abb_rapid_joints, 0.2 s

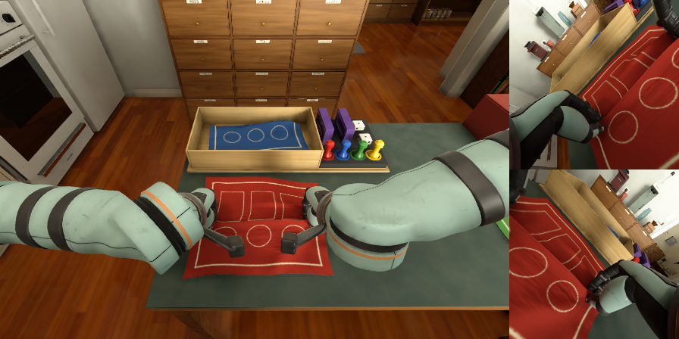R joints 128 59 -111 136 -153 82 -87, 483 -103 11, 2 0 -100, 100 0 2, 0, tips 11 37 102, 18 46 104, 3 52 104. L joints 85 53 -63 135 87 -125 137, 479 86 11, 1 -1 -100, -100 0 -1, 0, tips 14 -37 103, 18 -47 104, 3 -45 103. Torso joints 94. Base. Head 0 28. Camera 263 1 403, 67 0 -74, 0 -100 0
T_ROB_R: MoveAbsJ [128.4,59.0,-111.5,136.3,-152.7,82.4,-87.1], vmax, fine, tool0;
T_ROB_R: g_MoveTo 0.0;
T_ROB_R: Set_thumb [11.2,37.1,101.5];
T_ROB_R: Set_index [18.5,45.6,103.6];
T_ROB_R: Set_middle [2.7,52.0,104.3];
T_ROB_L: MoveAbsJ [85.5,52.8,-63.0,135.1,87.5,-124.7,137.1], vmax, fine, tool0;
T_ROB_L: g_MoveTo 0.0;
T_ROB_L: Set_thumb [13.9,-37.1,102.7];
T_ROB_L: Set_index [18.2,-46.5,104.2];
T_ROB_L: Set_middle [3.4,-44.9,103.4];
Set_torso [94.5];
Set_base [0.0,0.0,0.0];
Set_head [0.1,28.0];

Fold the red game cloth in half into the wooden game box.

T_ROB_R: MoveAbsJ [128.0,59.1,-111.6,136.1,-152.8,82.2,-87.0], vmax, fine, tool0;
T_ROB_R: Set_thumb [16.2,61.1,88.5];
T_ROB_R: Set_index [16.2,29.9,95.5];
T_ROB_R: Set_middle [3.7,39.9,100.3];
T_ROB_L: MoveAbsJ [85.1,52.6,-63.2,134.9,87.2,-124.5,136.8], vmax, fine, tool0;
T_ROB_L: g_MoveTo 0.4;
T_ROB_L: Set_thumb [17.3,-62.7,87.8];
T_ROB_L: Set_index [16.0,-27.9,95.0];
T_ROB_L: Set_middle [3.9,-37.3,99.7];
Set_base [-0.1,-0.1,0.0];
